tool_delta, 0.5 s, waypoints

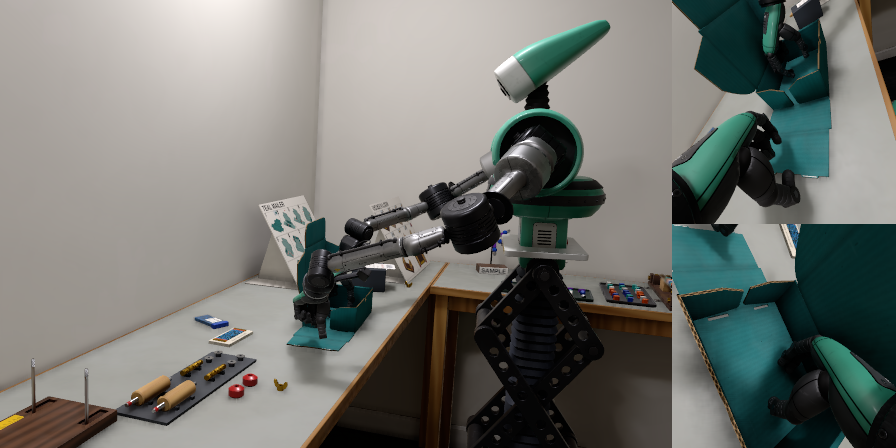R 32 464 1693, 25 96 12, -92 27 -28, 45, tips 15 18 124, 24 80 126, 6 76 126, -10 40 66, -22 39 60. L -19 459 1437, 6 99 11, 24 9 -97, 24, tips 16 -19 107, 16 -74 107, 6 -43 75, -10 -40 66, -21 -39 59. Base. Camera 1292, 1 14 99, 100 -5 0

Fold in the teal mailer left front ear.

R498494522507498500497i499492499m500500500r500500500l500500500 L488503500499502504501t500500500i500500500m500500499r500500501l500500501 B500500500
